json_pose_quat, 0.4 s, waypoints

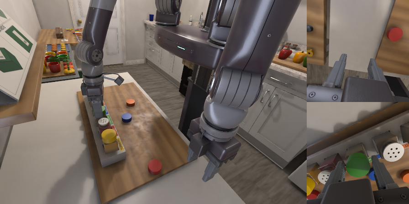R 468 19 118, 0 0 -100, -24 -97 0, 57. L 299 401 163, 0 0 -100, 0 -100 0, 47. Base. Camera 525 525 495, -43 -71 -57, -88 47 7
{"right": {"position": [0.468, 0.019, 0.118], "rotation": [0.000, -0.993, 0.122, 0.001], "gripper": 0.057}, "left": {"position": [0.299, 0.401, 0.163], "rotation": [0.002, -1.000, 0.000, 0.000], "gripper": 0.047}, "base": [0.000, 0.000, 0.000]}

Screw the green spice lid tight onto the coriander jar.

{"right": {"position": [0.468, 0.019, 0.117], "rotation": [-0.001, -0.994, -0.110, 0.001], "gripper": 0.037}, "left": {"position": [0.298, 0.401, 0.163]}, "base": [0.001, 0.000, -0.001]}
